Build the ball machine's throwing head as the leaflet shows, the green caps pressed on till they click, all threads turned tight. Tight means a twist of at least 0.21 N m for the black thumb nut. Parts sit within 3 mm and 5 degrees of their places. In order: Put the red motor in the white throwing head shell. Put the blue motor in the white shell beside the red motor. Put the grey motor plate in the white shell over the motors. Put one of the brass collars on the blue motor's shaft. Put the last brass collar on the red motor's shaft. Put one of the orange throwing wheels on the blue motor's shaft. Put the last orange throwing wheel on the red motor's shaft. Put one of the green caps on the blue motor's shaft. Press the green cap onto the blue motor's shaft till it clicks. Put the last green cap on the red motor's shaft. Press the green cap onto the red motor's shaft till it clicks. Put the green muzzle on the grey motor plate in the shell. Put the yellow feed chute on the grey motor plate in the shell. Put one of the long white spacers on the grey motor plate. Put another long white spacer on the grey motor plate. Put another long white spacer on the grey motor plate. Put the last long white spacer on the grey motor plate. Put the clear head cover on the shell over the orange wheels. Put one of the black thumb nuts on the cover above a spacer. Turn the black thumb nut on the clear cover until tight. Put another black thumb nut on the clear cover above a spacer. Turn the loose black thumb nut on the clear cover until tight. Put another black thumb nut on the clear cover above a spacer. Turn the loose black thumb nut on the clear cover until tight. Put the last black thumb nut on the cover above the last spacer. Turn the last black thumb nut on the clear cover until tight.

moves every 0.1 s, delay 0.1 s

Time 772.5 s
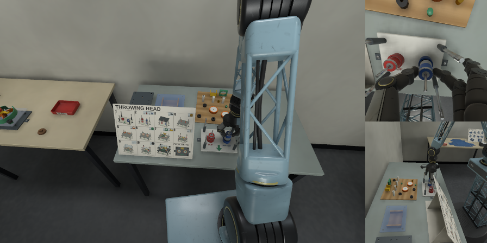C552 R572698389501600500600499497030t500471675i530596676m500525678r470594677e546523347

R500504500
R500503499
R500503500
hold
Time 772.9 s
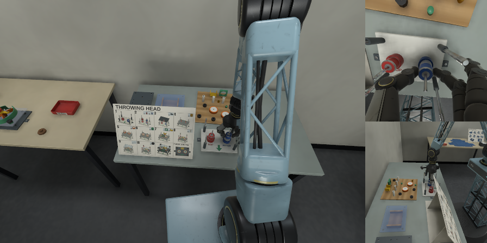C552 R572699388501600500600499497030t500471675i530596676m500525678r470594677e547524348

R500500500
hold
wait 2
R500503500
R500507500
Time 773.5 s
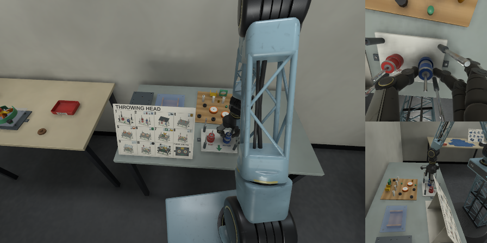C552 R572699389501600500600499497030t500471675i530596676m500525678r470594677e547524349

R500510500
R500510500
hold
hold
